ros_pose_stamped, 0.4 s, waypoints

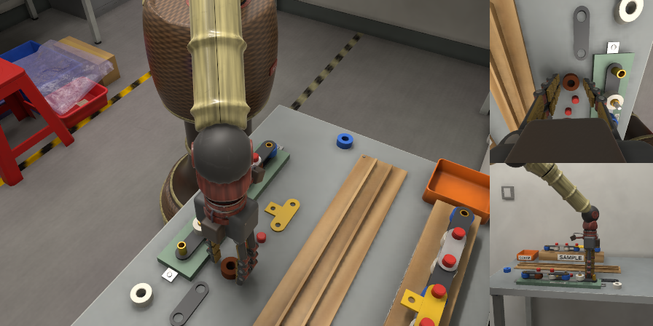R 348 -668 813, 0 0 -100, -98 19 1, 52. Base. Camera 531 -1027 1481, -27 64 -72, 93 37 -1
pose: {position: {x: 0.3475, y: -0.6681, z: 0.8129}, orientation: {x: 0.637, y: -0.771, z: -0.003, w: 0.001}}
gripper: {position: 0.0522}
base: {forward: 0.0000, left: 0.0000, turn_left: 0.000}

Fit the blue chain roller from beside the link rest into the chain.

pose: {position: {x: 0.3580, y: -0.6311, z: 0.8420}, orientation: {x: 0.637, y: -0.771, z: -0.003, w: 0.001}}
